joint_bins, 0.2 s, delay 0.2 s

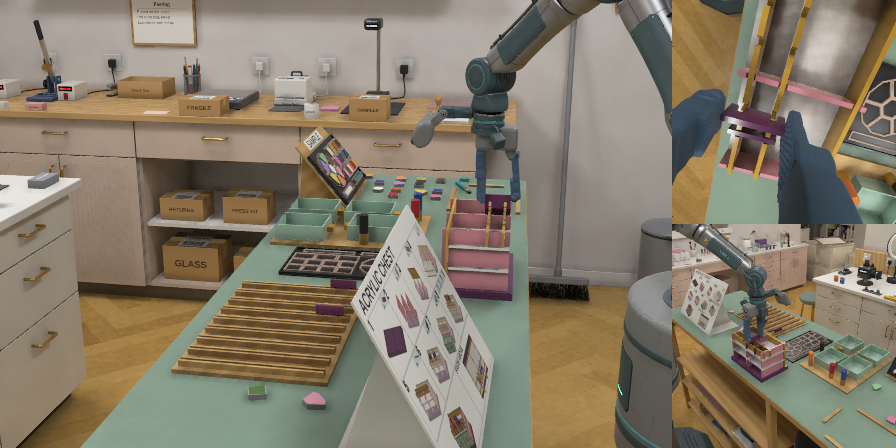R joints 40 32 98 0 51 43, 461 -363 1029, 0 0 -100, 99 12 0, 51. Torso joints 235. Base. Camera 203 1395 1522, 30 -91 -30, -95 -31 -1

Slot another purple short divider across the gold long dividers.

128 129 129 128 126 128 116 128 128 128 128
